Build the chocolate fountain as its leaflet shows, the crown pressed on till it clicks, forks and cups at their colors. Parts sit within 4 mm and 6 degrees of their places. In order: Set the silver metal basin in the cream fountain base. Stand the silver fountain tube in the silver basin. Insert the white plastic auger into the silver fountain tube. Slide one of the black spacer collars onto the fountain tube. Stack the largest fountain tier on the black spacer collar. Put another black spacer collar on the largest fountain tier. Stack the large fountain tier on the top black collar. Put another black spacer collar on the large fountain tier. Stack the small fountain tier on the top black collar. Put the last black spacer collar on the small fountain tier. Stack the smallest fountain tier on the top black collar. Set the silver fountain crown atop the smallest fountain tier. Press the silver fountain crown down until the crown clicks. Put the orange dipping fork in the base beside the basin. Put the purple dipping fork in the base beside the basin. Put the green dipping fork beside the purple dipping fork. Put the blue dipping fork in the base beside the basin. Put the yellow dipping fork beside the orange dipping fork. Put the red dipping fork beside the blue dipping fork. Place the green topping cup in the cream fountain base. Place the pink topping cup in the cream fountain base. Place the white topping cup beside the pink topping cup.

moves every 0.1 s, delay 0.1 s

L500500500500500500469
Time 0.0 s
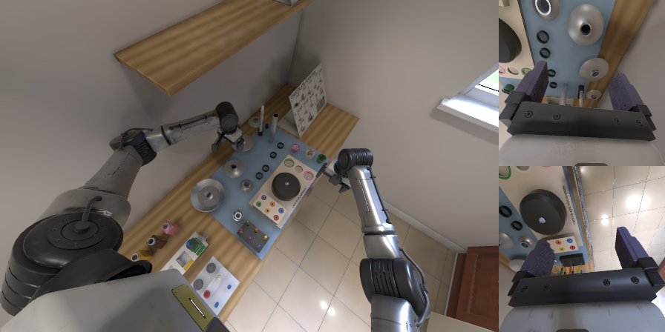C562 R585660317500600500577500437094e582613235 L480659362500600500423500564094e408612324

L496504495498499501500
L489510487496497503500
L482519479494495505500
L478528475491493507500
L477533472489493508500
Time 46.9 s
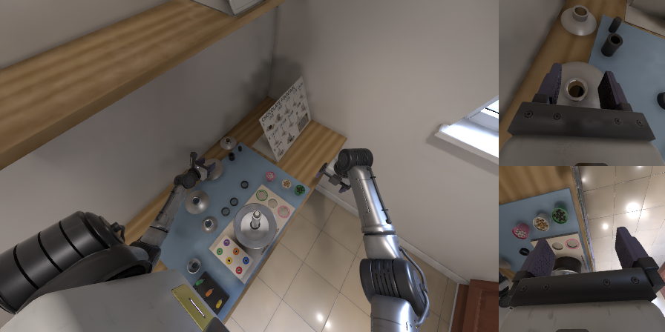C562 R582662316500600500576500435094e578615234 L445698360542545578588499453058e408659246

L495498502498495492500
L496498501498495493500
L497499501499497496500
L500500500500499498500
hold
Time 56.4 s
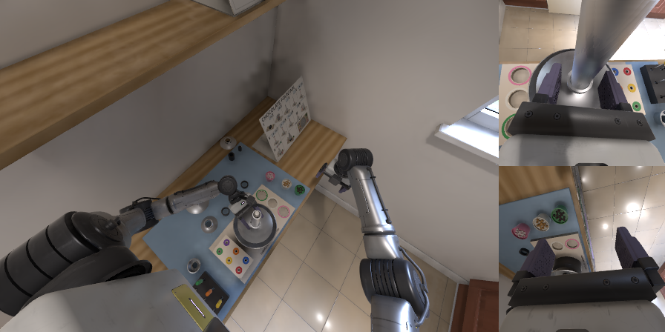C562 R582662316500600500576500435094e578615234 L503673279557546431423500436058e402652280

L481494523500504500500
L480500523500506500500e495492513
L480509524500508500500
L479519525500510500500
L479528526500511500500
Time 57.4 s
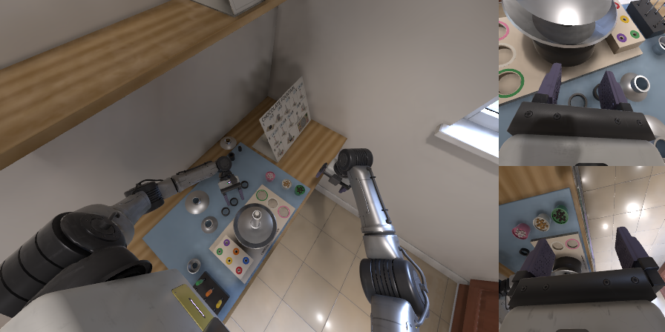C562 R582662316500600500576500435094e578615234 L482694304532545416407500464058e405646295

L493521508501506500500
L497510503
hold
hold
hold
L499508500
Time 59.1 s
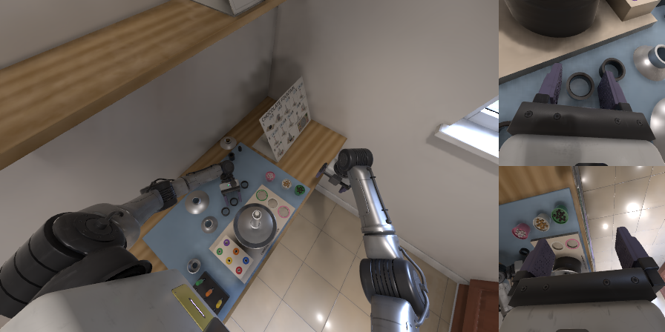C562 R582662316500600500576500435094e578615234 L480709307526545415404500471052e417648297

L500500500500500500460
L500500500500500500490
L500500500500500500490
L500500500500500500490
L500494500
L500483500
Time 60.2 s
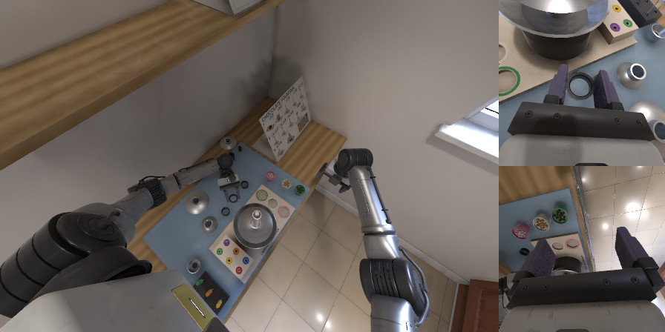C562 R582662316500600500576500435094e578615234 L481690306526546415404500471040e408645298

L504449494
L505449494
L506449493
L508450491
L509450490
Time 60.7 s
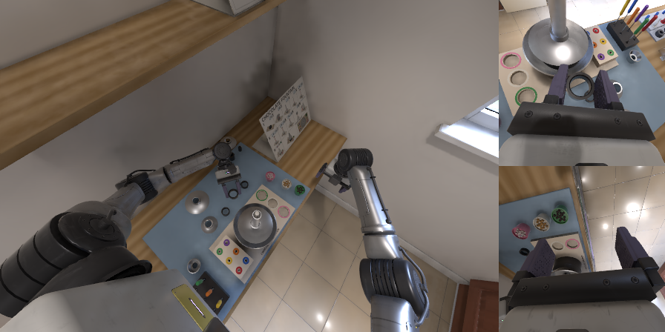C562 R582662316500600500576500435094e578615234 L483663302525546415404500471040e401640301

L511451488
L512452487
L514453484e511499508
L516456480
L519461476
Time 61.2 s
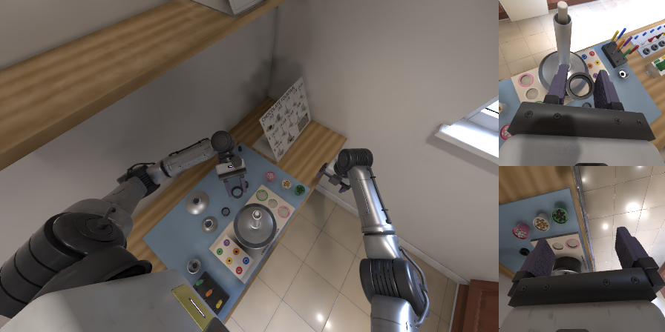C562 R582662316500600500576500435094e578615234 L489637295526546415404500471040e403637306

L522468475
L523476473
L524484471
L522491473500499500500e526510496
L518497478
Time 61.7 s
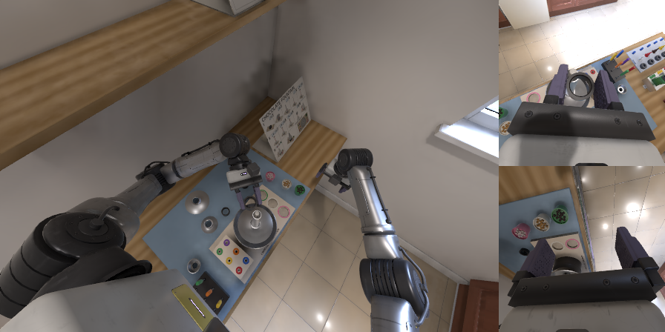C562 R582662316500600500576500435094e578615234 L501623280525546415404500471040e416639309

L511500486
L505501494
hold
hold
hold
L500511500
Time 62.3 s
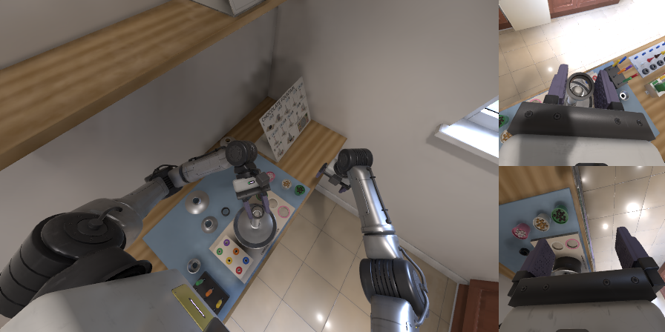C562 R582662316500600500576500435094e578615234 L505623275526546415404500471040e422641307

L500522500
L500525500
L500523500
L500525500
L500530500e494508488
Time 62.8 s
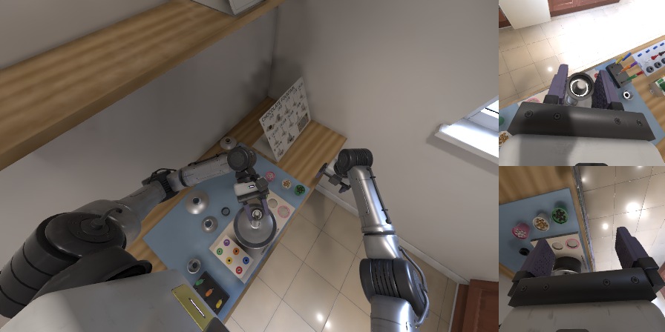C562 R582662316500600500576500435094e578615234 L505633275526546415404500471040e419643304

L500537500e493509485
L500541500
L500544500
L500544500
L500542500
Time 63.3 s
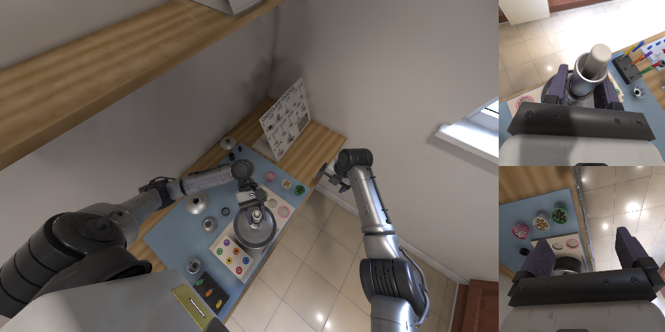C562 R582662316500600500576500435094e578615234 L505653275526545415404500471040e415647297

L500539500
L500530500
L500521500
L500511501
hold
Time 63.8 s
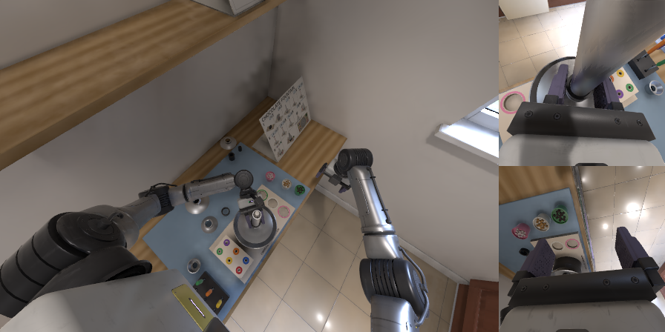C562 R582662316500600500576500435094e578615234 L505671275526545415404500471040e415650293

hold
L500500500500500500517
hold
hold
hold
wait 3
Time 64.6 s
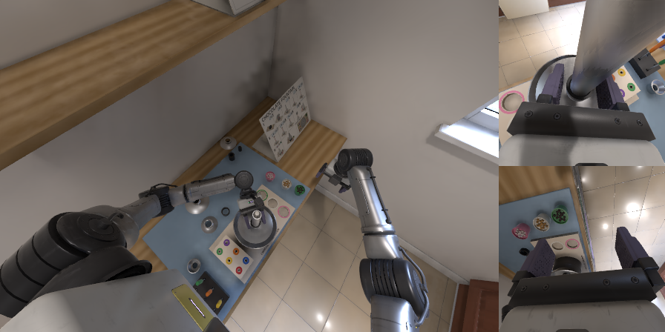C562 R582662316500600500576500435094e578615234 L505672275526545415404500471056e415650292

hold
L500499502
L497495511
L493490521
L491489524500498500500
L489492521500496500500
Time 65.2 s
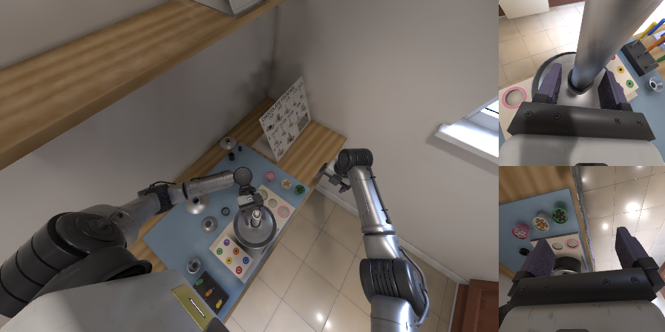C562 R582662316500600500576500435094e578615234 L504670279526545415404500471057e414648295

L484498517500492500500
L478502517500487500500e468494491
L472507516500483500500e460493485
L468511515500481500500e456491481
L467514514500481500500
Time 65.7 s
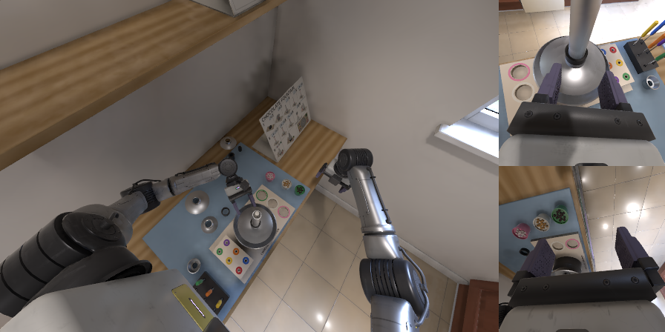C562 R582662316500600500576500435094e578615234 L494669290542546421412500453057e400644293

L467516513500481500500
L468517512500481500500
L468517511500481500500
L467518510500481500500
L467519510500480500500
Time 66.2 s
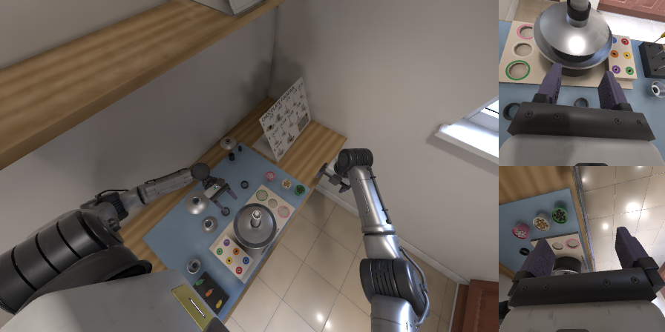C562 R582662316500600500576500435094e578615234 L477677297567546441434500425057e379638281

L467519510500480500500
L467519510500481500500
L467519510500481500500
L466518510500481500500
L465517510500481500500
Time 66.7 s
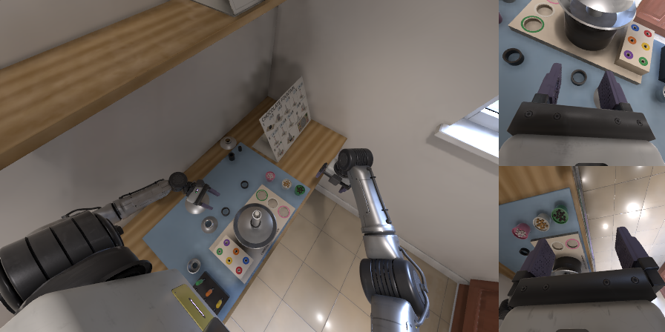C562 R582662316500600500576500435094e578615234 L458687303583545469465500406057e368634263

L465517510500481500500
L466516510500481500500
L467514510500481500500
L471510509500485501500
L478507508500489501500
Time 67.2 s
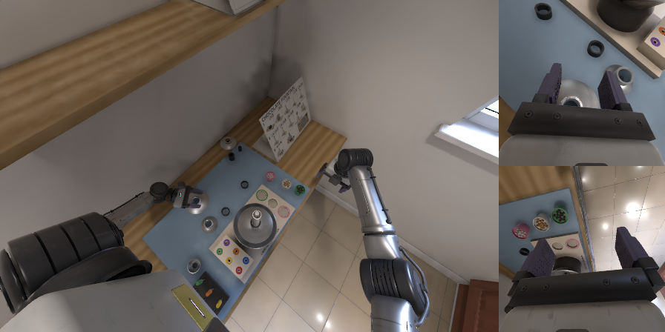C562 R582662316500600500576500435094e578615234 L440696308589545499500500400057e366633246

L489503505500494500500
hold
L500500500
hold
Le503503497
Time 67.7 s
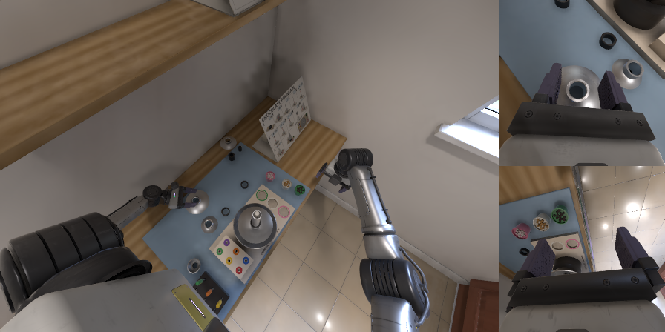C562 R582662316500600500576500435094e578615234 L434698310589546509510500400057e366633242

L501500500e512510489
Le521517482
Le527521480
Le529522481
Le531521483
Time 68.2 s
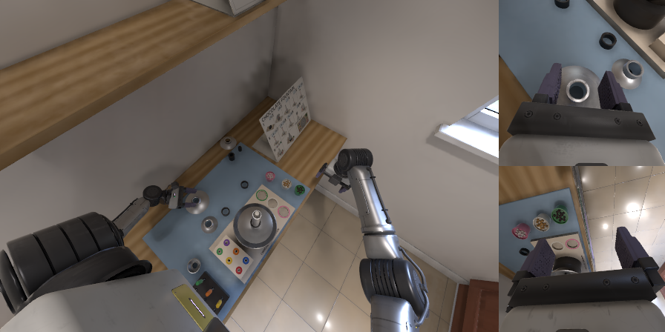C562 R582662316500600500576500435094e578615234 L434698310589546509510500400057e374640236

Le533520486
Le531517489
hold
hold
hold
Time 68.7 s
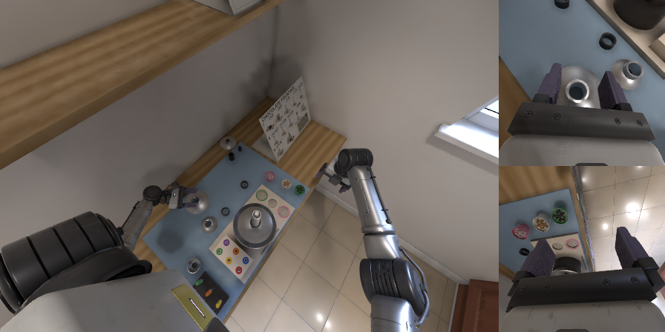C562 R582662316500600500576500435094e578615234 L434698310589546509510500400057e388649230

L500507500
L500515500
L500517501
L500514500
L500508500
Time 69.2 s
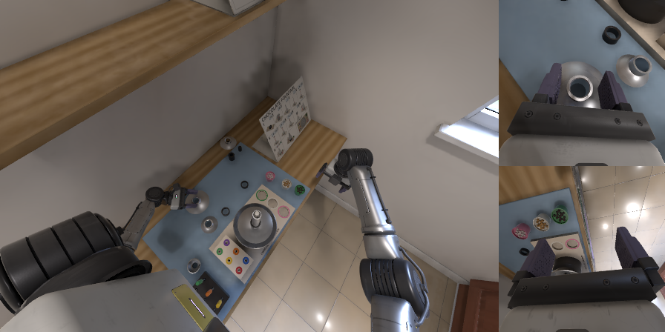C562 R582662316500600500576500435094e578615234 L434703311589545509510500400057e389650231

hold
hold
L500500500
L500500500500500500460
L500500500500500500460
L500500500500500500460
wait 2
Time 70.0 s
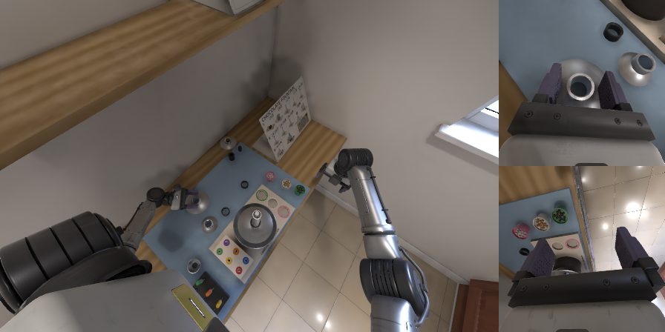C562 R582662316500600500576500435094e578615234 L434705311589546509510500400054e390650232

L500500500500500500460
L500500500500500500460
hold
L500498500
L501490501
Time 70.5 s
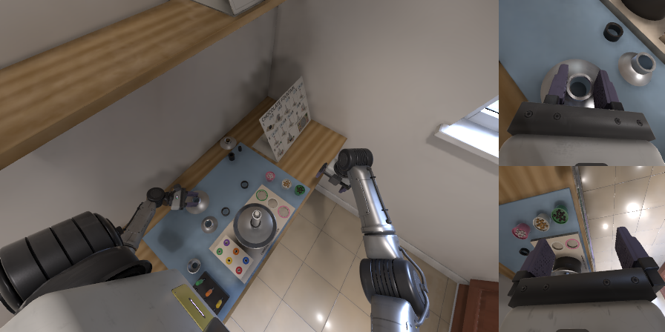C562 R582662316500600500576500435094e578615234 L434705310589546509510500400040e390650232

L502480503500502500500
L505470507501506500500
L509463511501510500500e489496514
L513457513500512500500
L515454514500513499500
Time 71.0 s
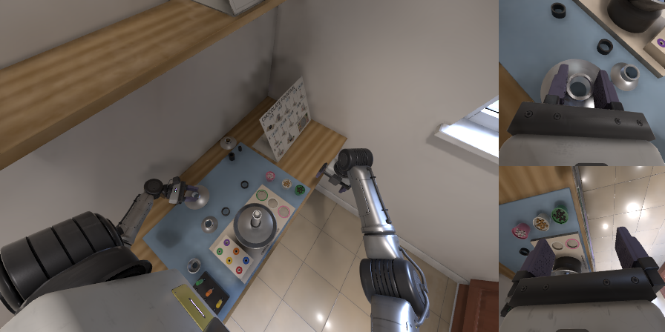C562 R582662316500600500576500435094e578615234 L437690314589546500500500400040e386648234

L516453513500514499500
L517453513500514500500
L519453513500514500500
L520453511500514499500
L522454510500513499500
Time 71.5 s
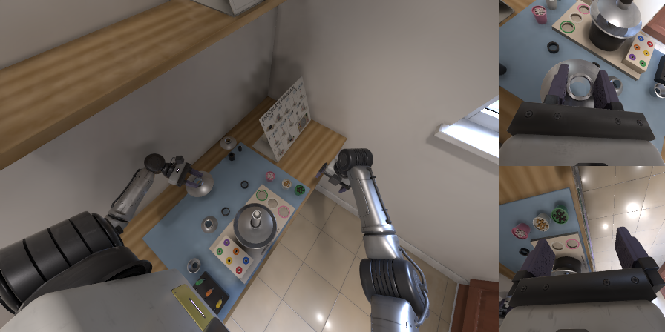C562 R582662316500600500576500435094e578615234 L446665321586546477474500403040e379645252

L523455509500513500500e503495543
L526456507500514500500
L528456505500514500500
L529458503500513500500
L531459500500513499500
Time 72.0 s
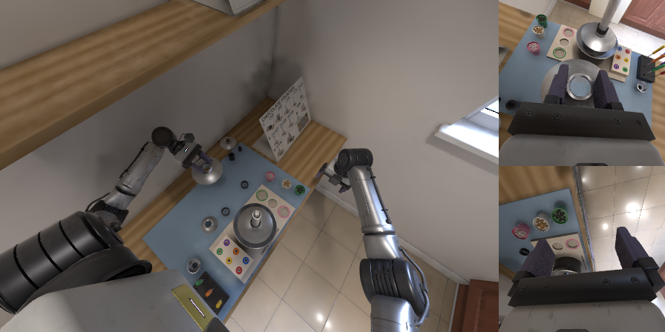C562 R582662316500600500576500435094e578615234 L460641324577546456450500413040e381641276

L534462496499514499500
L537465492499514500500e528495540
L538468487500513500500
L539472481500513499500
L539479475500513499500
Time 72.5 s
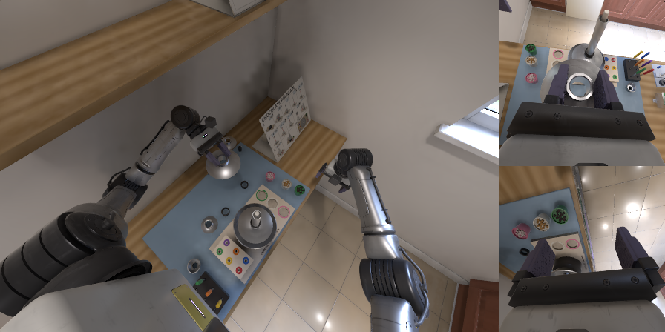C562 R582662316500600500576500435094e578615234 L479622319564546438430500428040e393638298

L538484470500514499500e539504519
L535489464500514500500e540508512
L532494460500513500500
L528498456499513499500
L523501453499513499500
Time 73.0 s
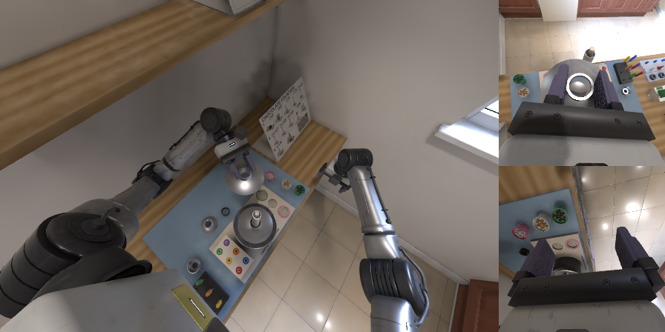C562 R582662316500600500576500435094e578615234 L498616301546546424414500448040e413639308

L517504451500513500500e528512492
L512506453500513500500e521508494
L508506461500511500500e510501501
L503504472500508500500e505499502
L501502486e502501499
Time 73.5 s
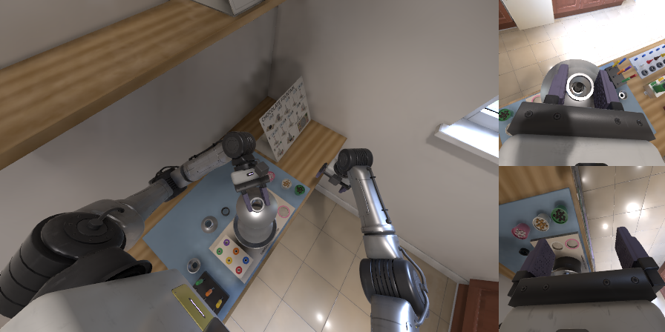C562 R582662316500600500576500435094e578615234 L505618277527546416405500469040e425643306

L500501495e500501498
Le499501499
hold
L500502500
L501510500
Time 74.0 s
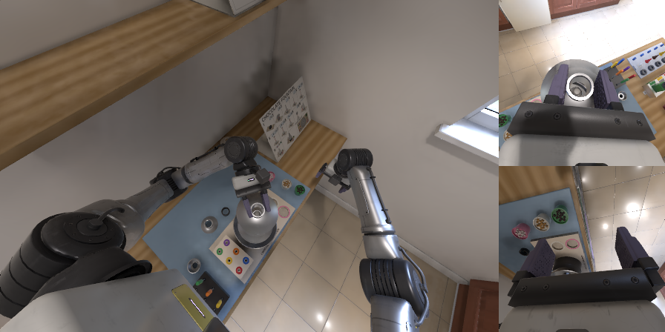C562 R582662316500600500576500435094e578615234 L505619275526546415404500471040e426643306

L501520500
L500523500
L499521500
L500522501500500500500
L500526500
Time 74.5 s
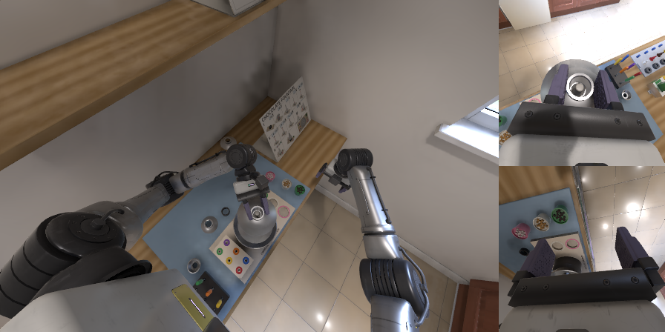C562 R582662316500600500576500435094e578615234 L505629275526546415404500471040e422645302

L500533500
L500538500e491508484
L500541500e492509484
L500541500e493507486
L500539500
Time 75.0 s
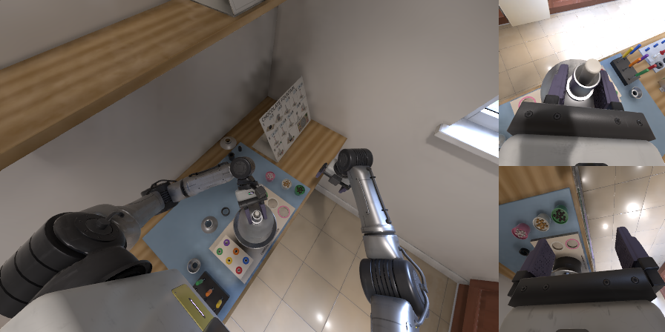C562 R582662316500600500576500435094e578615234 L505648275526545415404500471040e417649295

L500535500
L500528500
L500519500
L500509500
L500503500
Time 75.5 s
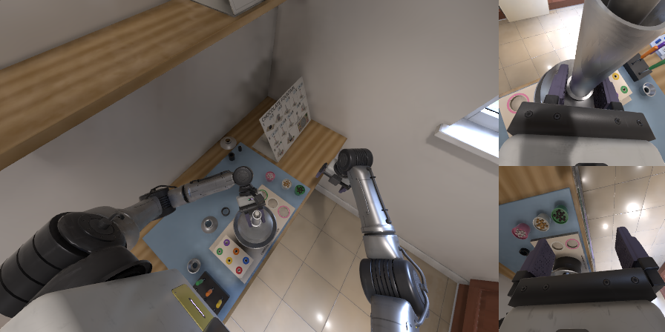C562 R582662316500600500576500435094e578615234 L505663275526545415404500471040e415651291

hold
hold
L500500501500500500518
hold
hold
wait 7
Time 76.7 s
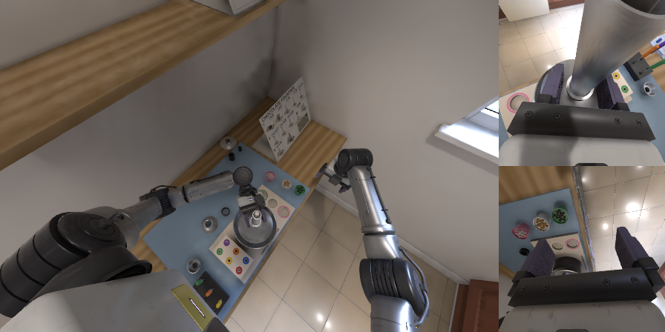C562 R582662316500600500576500435094e578615234 L505664275526546415404500471056e415651291

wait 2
L499498505
L496493514
L493490522
L492490525500499500500
L493495525500497500500
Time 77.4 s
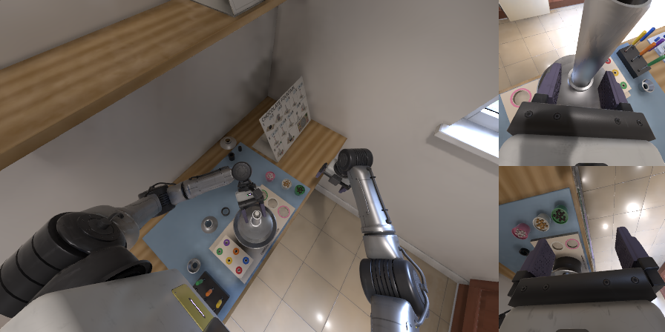C562 R582662316500600500576500435094e578615234 L504661280526546415404500471058e415649294

L494501524500495500500
L494510526500493500500
L494518530500490500500
L494526533500488500500
L494533535500487500500
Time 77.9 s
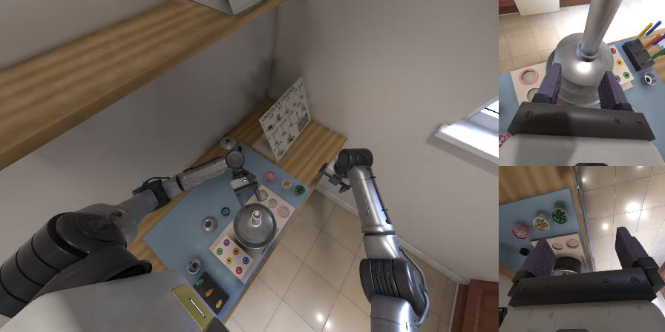C562 R582662316500600500576500435094e578615234 L500664295536545418408500460058e411646297

L495537534500487500500
L495539532500487500500
L495539532501487500500
L495539532501487500500
L495538533500487500500
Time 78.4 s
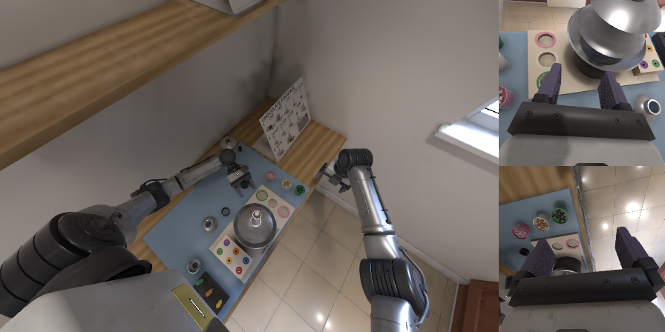C562 R582662316500600500576500435094e578615234 L497683313554545429420500440058e410647295

L495536533500487500500
L495530530501489501500
L496521525501491501500
L497512518501494500500
hold
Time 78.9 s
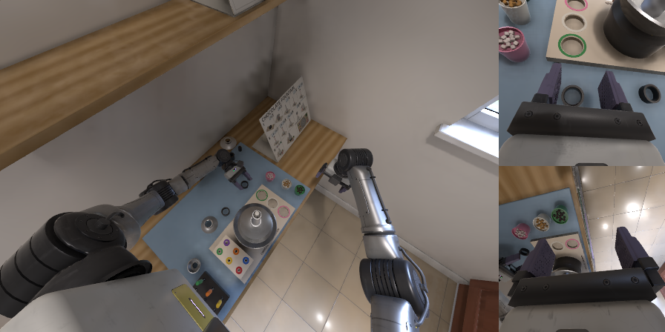C562 R582662316500600500576500435094e578615234 L495700329568545442435500424058e417648296

hold
hold
L500500500
L500502500
L500509500
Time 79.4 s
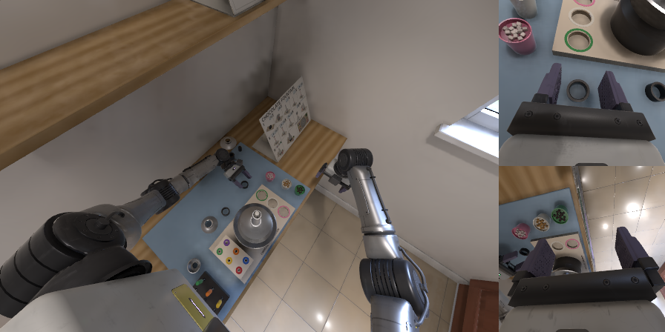C562 R582662316500600500576500435094e578615234 L494701331569545444437501423058e418648297

L500516500
L500518500
L500516500
L500510499
hold
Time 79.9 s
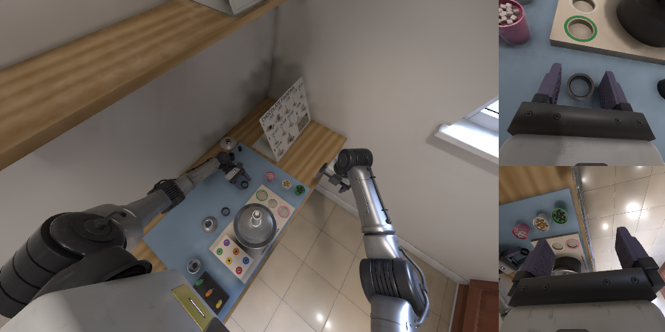C562 R582662316500600500576500435094e578615234 L494709331569545444437501423058e423649297

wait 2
L500500501500500500460
L500500500500500500460
L500499500500500500460
hold
L499500500500500500460
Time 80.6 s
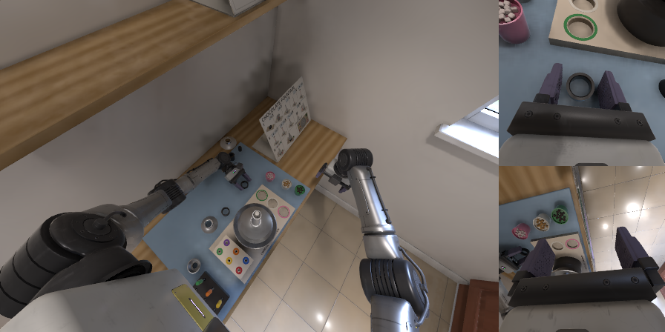C562 R582662316500600500576500435094e578615234 L495709331569545444436501423051e423649297

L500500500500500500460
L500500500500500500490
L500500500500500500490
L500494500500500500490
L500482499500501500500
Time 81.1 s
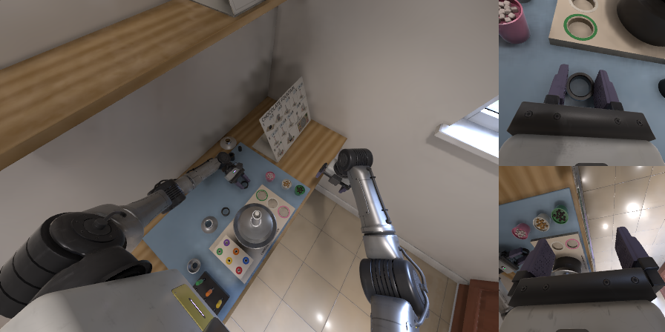C562 R582662316500600500576500435094e578615234 L494709331569545444437501423040e423649297

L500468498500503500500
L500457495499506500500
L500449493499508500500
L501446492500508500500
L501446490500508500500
